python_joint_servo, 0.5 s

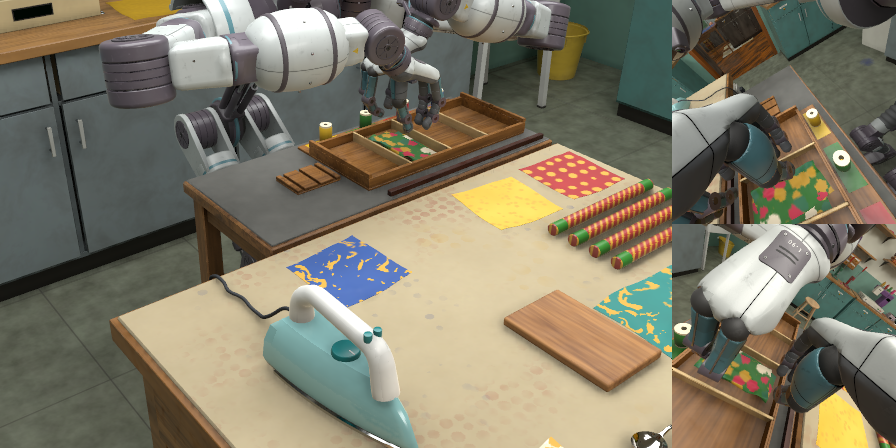R joints -39 134 86 125 112 -50 -15, 544 28 106, -1 8 -100, 1 100 8, 16, tips 21 40 153, 30 76 154, 6 76 154. L joints 116 48 -62 138 106 -76 1, 432 33 106, -9 7 -99, 1 100 7, 16, tips 21 -40 154, 30 -76 155, 5 -77 155. Torso joints 278. Base. Camera 1708 -1092 808, -68 53 -51, 61 79 0
right.servo_j([-0.686, 2.339, 1.506, 2.182, 1.963, -0.864, -0.255])
right.gripper.move(0.016)
right.move_thumb(0.021, 0.040, 0.153)
right.move_index(0.030, 0.076, 0.154)
right.move_middle(0.006, 0.076, 0.154)
left.servo_j([2.031, 0.846, -1.076, 2.410, 1.853, -1.319, 0.024])
left.gripper.move(0.016)
left.move_thumb(0.021, -0.040, 0.154)
left.move_index(0.030, -0.076, 0.155)
left.move_middle(0.005, -0.077, 0.155)
torso.move(0.278)
base.move(0.000, 0.000, 0.000)

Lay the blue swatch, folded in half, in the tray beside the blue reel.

right.servo_j([-0.687, 2.334, 1.507, 2.174, 1.973, -0.872, -0.270])
right.gripper.move(0.024)
right.move_thumb(0.021, 0.035, 0.153)
right.move_index(0.030, 0.081, 0.154)
right.move_middle(0.006, 0.081, 0.154)
left.servo_j([2.030, 0.836, -1.076, 2.399, 1.851, -1.317, 0.020])
left.gripper.move(0.022)
left.move_thumb(0.021, -0.036, 0.154)
left.move_index(0.030, -0.080, 0.155)
left.move_middle(0.005, -0.081, 0.155)
